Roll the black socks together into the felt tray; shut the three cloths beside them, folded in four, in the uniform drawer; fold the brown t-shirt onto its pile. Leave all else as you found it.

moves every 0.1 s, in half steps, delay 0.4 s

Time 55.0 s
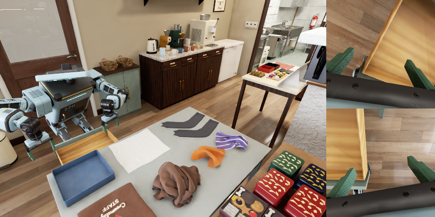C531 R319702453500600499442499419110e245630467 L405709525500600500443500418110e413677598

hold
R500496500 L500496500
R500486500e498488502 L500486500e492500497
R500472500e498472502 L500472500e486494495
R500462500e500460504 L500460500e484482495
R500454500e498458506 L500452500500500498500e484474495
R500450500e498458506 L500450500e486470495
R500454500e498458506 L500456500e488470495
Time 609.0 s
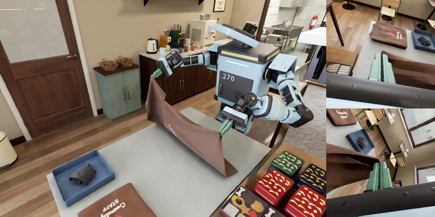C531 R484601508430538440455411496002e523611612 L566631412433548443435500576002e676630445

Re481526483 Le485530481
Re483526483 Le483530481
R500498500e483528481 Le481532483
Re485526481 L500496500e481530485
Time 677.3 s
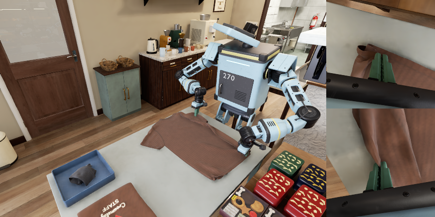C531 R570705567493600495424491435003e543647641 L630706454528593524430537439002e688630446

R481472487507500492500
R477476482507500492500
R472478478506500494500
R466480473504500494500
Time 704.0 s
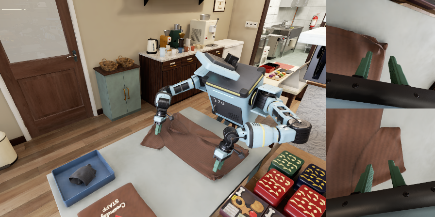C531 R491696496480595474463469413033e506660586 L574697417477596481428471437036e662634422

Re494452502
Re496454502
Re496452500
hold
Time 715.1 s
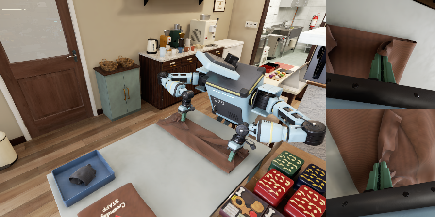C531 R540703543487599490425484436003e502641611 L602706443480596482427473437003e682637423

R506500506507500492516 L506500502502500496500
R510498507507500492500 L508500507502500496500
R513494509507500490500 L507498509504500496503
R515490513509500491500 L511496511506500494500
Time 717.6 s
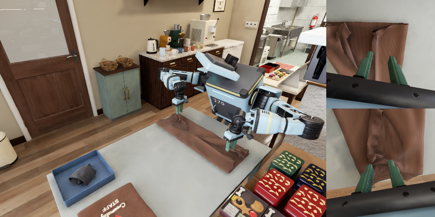C531 R532685544500600500424501435032e503633615 L599687447495600495412493452034e674628422

R498450498498500500500e506480500 L500450498498500502500e504484504
R500442500e506476500 L500442500e500480504
R500446502500500502500e506472498 L500446500e500478506
R500456500e508468501 L500456500e502472506
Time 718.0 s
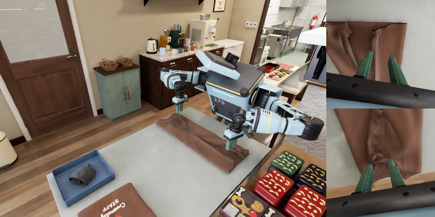C531 R532681544500600500424500435032e503633615 L599684447495600495412493452034e674629422

R500456500e510464503 L500454500500500502500e503468508
R500456500e510464505 L498454500e503468508
R500456500498500500500e512466503 L500456500e501468510
R500462500e512468505 L500464500498500500500e503468510
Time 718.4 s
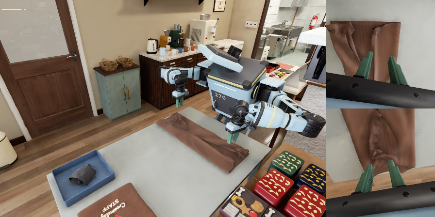C531 R532668544499600499424499435032e505626615 L599671447494600494413492452034e674623424

R500464500e514466505 L500464500e503470512
R500462500500500502500e516466503 L500462502e503470514
R500460500e518466503 L500460502e505470516
R502466500e520468505 L502466500e505474518
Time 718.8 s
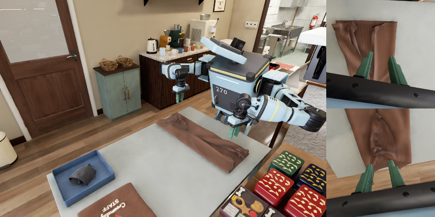C531 R532658544499600499424498435032e507618616 L599660446493600494413491452034e675616426

R500474500502500498500e522474506 L500474500502500498500e504480522
R500484500e526480506 L500486500e504486524
R500498500502500498500e518498503 L500500500502500498500e501504518
R502506500502500498500e508512499 L500508502e497516508
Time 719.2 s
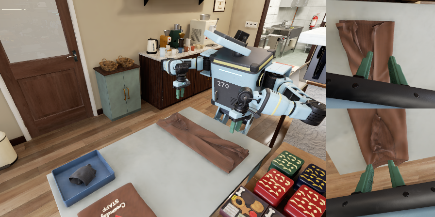C531 R532650544498600499424498435032e510612616 L599653447493600494413491452034e676611428

R500506502 L500508500
R498494500
R500494500
L502496500500500500500
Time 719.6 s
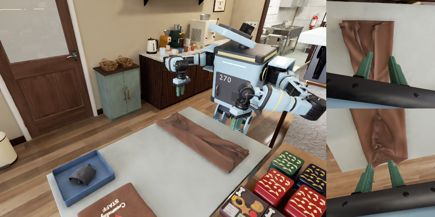C531 R532647544500600500424500435032e515610617 L599650447495600496412493452034e676610433

B497499501
B489496504
B478493507
B467489510
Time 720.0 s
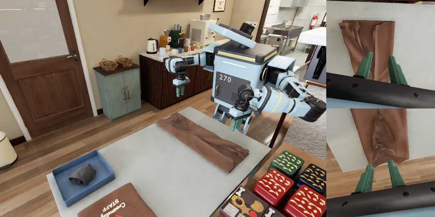C531 R532648544500600501424500435032e515610617 L599650447495600495412493452034e676610433

R506496506498500500500 B457486514
B450484516
R500498502 B445482518
B441480519
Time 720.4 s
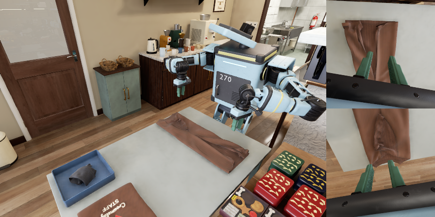C531 R535648547500600501425501434032e519610622 L604651451495600496413494451034e683610442

B439479520
B439479520
B442480519
B447482518
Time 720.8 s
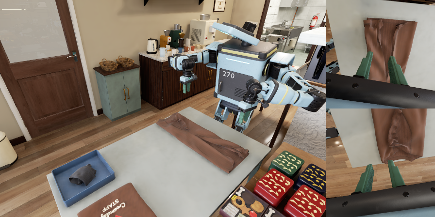C531 R547648561500600500428500431032e526610633 L620650468495600495415493447034e697610459

B453484516
B460487513
L498500498 B469490510
B479493507
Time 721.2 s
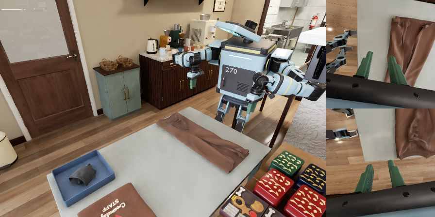C531 R563647583500600500433500426032e538610655 L642650495495600495419493442034e722610494

B490497504
B498499501
B500497502
B499494504
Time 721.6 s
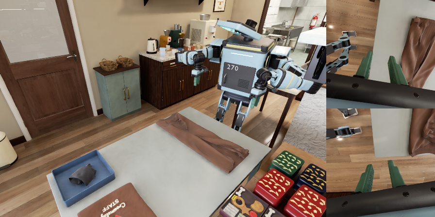C531 R571647595500600500436500423032e543610664 L654650510495600494422493438034e732610510

B497492506
B495489508
B494486510
R500500500 B494484512
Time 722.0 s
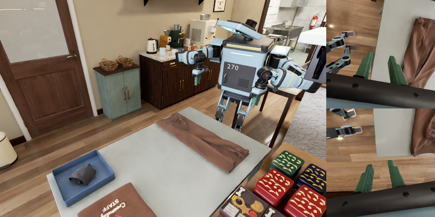C531 R571647595500600500436500423032e542610665 L654650510496600495422493438034e732610511

B494482514
B493480515
B492477517
B491475518
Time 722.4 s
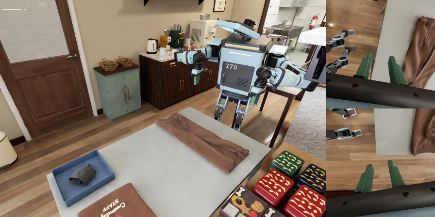C531 R570647597500600500438500421032e539610666 L655650515496600495423493436034e733610516

B490473520
B490471522
B490470523
B489468524
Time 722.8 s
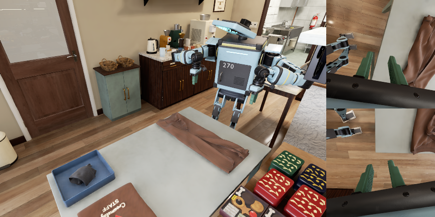C531 R567647600500600500442500419032e533610667 L655650522496600494426493433034e733610527

B488466525
B488465526
B488464527
B488463527
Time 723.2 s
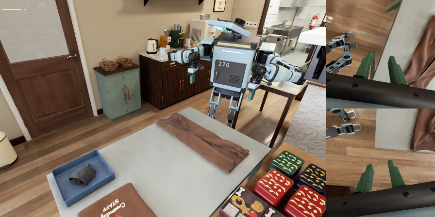C531 R561647605500600500448500415032e521610670 L655650534496600494432493427034e733610547

B487462528
B487461529
B487461529
B486461529
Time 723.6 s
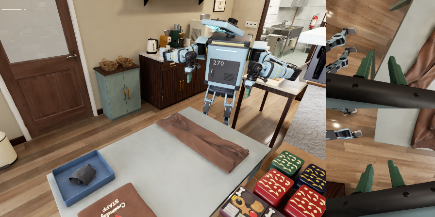C531 R555647610500600500455500411032e510610671 L655650547497600494438493422034e730610566

B486460529
B487460530
B487461530
B487461529
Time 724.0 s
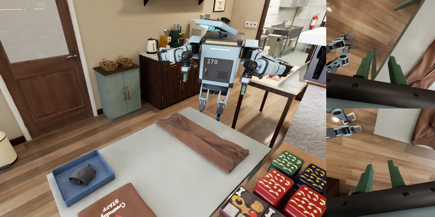C531 R548647615500600500463500407032e497610672 L653650560497600493445493417034e726610587

B487461528
B487462528
B487464528
B488464527
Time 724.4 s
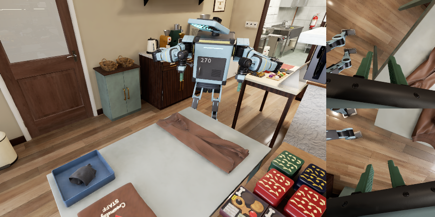C531 R541647619500600500471500404032e487610671 L650650573498600493452493413034e722610603

B488465526
B489467524
B489469523
B490470522
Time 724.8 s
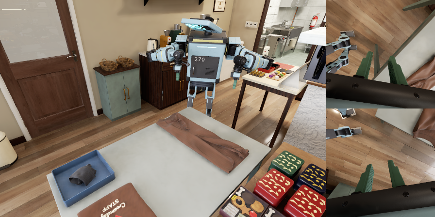C531 R532647622500600500481500402032e472610669 L645650587499600493461493408034e713610626

B490472521
B491474520
B492476518
B492478516
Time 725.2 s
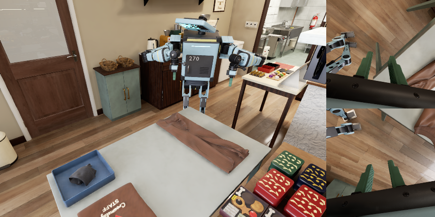C531 R526647624500600500487500401032e465610668 L641650597499600493467493406034e707610638

B493481514
B494483513
B495485511
B496488509
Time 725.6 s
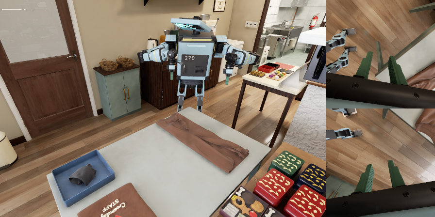C531 R520647626500600500493500400032e456610665 L637650605500600493473493404034e700610651

B497491507
B497493506
B498495504
hold
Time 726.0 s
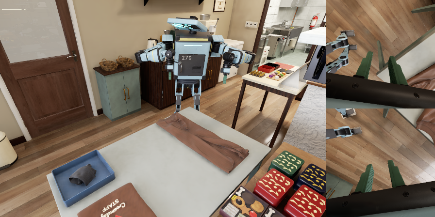C531 R516647627500600500497500400032e451610663 L633650611500600493477493403034e695610659

B500499500
B501497502
B502495504
B503492505
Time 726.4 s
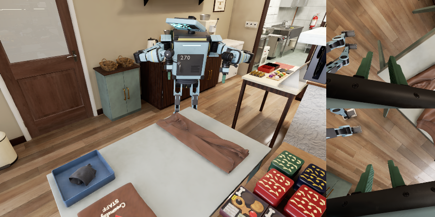C531 R515647627500600500499500400032e449610662 L632650613500600493478493403034e693610662

B504489507
B504487509
B505485510
B506483511
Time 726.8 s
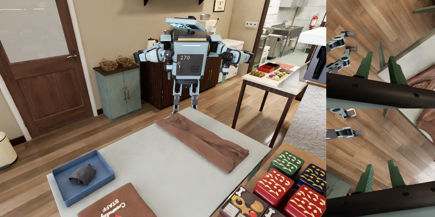C531 R514647626500600500500500400032e447610660 L632650613500600493479493402034e692610663

B507481513
B507479515
B508477516
B509475517
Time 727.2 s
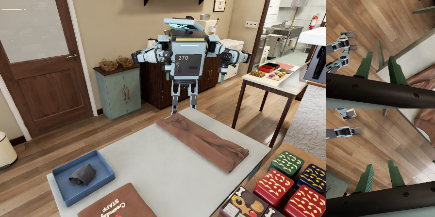C531 R511647622500600500503500400032e442610654 L628650613500600493482493402034e687610664

B510473518
B510471519
B511470521
B512469522
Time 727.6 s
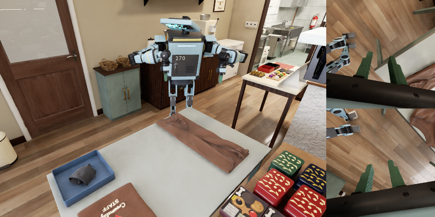C531 R506647616500600500507500400032e436610645 L624650612500600493486493401034e679610666

B512467523
B512466523
B513465524
B513464525
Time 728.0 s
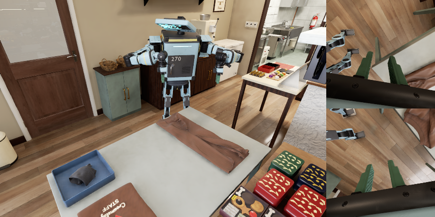C531 R500647609500600500512500401032e430610635 L618650611501600493492493401034e672610668

B514463525
B514462526
B514461526
B514461527
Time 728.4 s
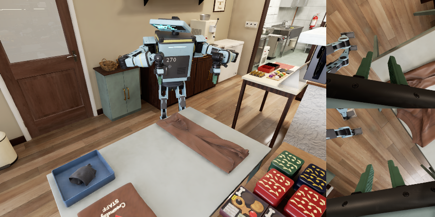C531 R494647598500600500520500402032e421610620 L611650609501600493499493400034e661610670

B514461527
B515461527
B515461527
B514461527
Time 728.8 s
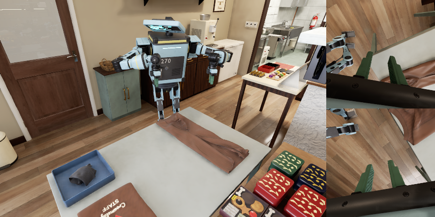C531 R487647586500600500527500404032e413610602 L603650607502600493507493400034e648610671

B514461527
B514461526
B514462526
B514463525
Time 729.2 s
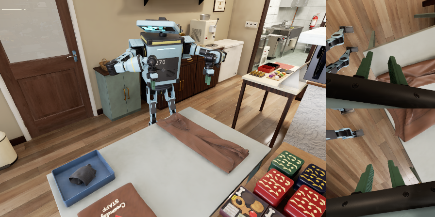C531 R481647573500600500535500406032e407610582 L595650603502600493515493401034e634610671

B513464525
B513464524
B513466523
B512467523
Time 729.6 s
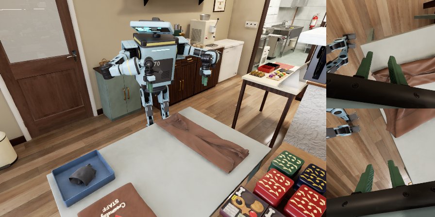C531 R476647560500600500543500410032e401610563 L588650599503600493523493403034e621610670

B511468522
B511470521
B510471519
B510473518
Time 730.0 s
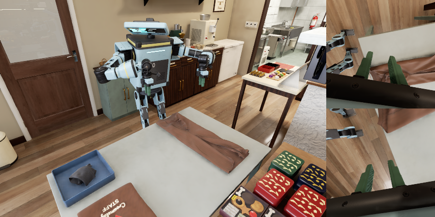C531 R473647546500600500550500414032e397610541 L580650594504600494531493405034e607610667

B509475517
B508477516
B508478515
B507480514
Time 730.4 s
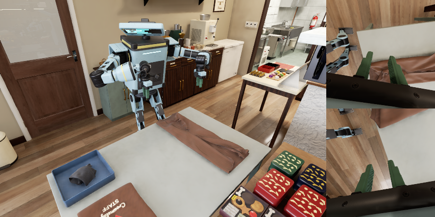C531 R471647536500600500555500416032e396610529 L576650591504600494536493407034e599610665

B506483512
B505485510
B505487508
B504490507
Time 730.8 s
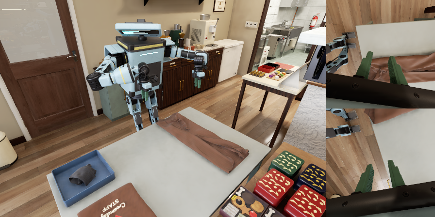C531 R470647528500600500559500419032e396610517 L572650587504600494541493409034e591610663

B503492506
B502494504
B501496502
hold
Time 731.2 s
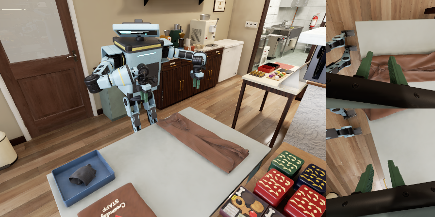C531 R469647522500600500562500421032e395610507 L569650585504600494544493411034e586610661

hold
hold
hold
hold
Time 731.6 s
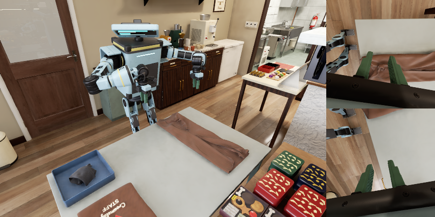C531 R469647520500600500563500422032e395610505 L568650584504600495545493411034e584610661

hold
R502502502 L498502500500506500500
R504502504500500500503 L496502500500512500500
R504504504 L494504498500514500500
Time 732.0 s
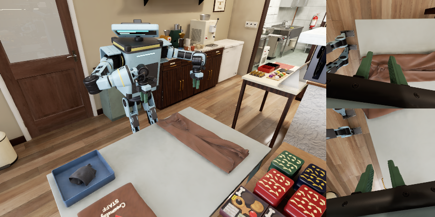C531 R469647520500600500563500422032e395610505 L568650584504600494545493411034e584610661

R506504504 L492504497500516500500
R506504504 L492504499500518500500
R506504504 L492504499500520500500
R508506507 L490504497502522498500
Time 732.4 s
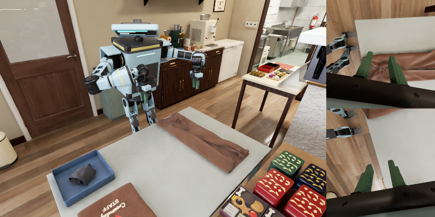C531 R470648520500600500563500422035e396610505 L568650584504600494540493409034e584610660

R508506507 L490504497502522498500
R506506506 L490504497500524500500
R508506507 L490506497500526500503
R510506507 L488506497500526500500
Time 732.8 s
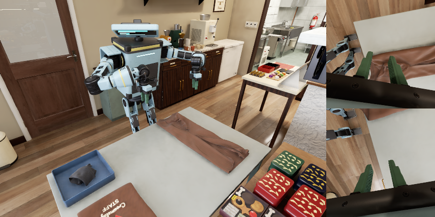C531 R471648521500600500563500422035e397610505 L566651584504600494528493404034e584610660

R510508507 L488506497500526500500
R507508509500498500500 L488506497502528500500
R507508509500498500503 L488506497502530500500
R510506507 L486506497500532500500
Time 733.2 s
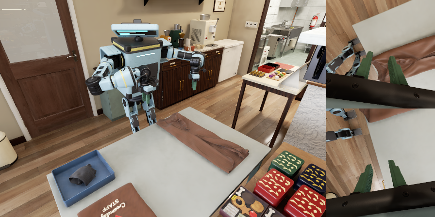C531 R472650523500600500563500422035e399611505 L564652583503600494510494401037e584611659

R509508509 L486506497500532498500
R509508509 L486506497500532498500
R509508509 L486506497500532500500
R511508509 L486508497502534500500e500496494
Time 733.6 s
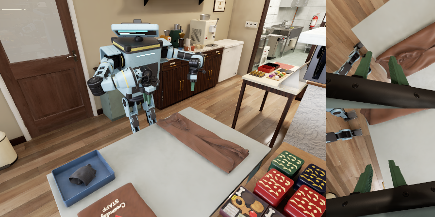C531 R474651524500600500563500423038e401612505 L561653582502600494488495401037e584612658

R511508509 L486508497502534500500
R511508509 L486506495500534500500
R511508509 L484508497500536500500
R511508511 L484508497500536498500
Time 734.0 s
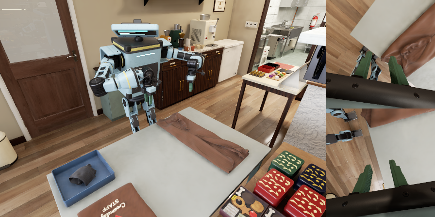C531 R476653526500600500563500423038e404614506 L558655582502600494464495407037e583612656

R511508511 L484508497500536498503
R511510511500498500500 L484508497502536500500
R511510509 L486508497502536500500
R511508509 L486506497500538500500
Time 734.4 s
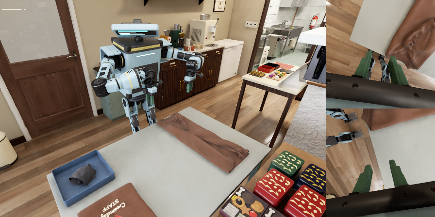C531 R479655528500600500563500423038e407615506 L555657581500600494440496420037e583612655

R511508511500500500503 L484506497500538498500
R511510511 L484508497500536498500
R511510509 L484508495502536500500
R511508509 L486508495502536500500
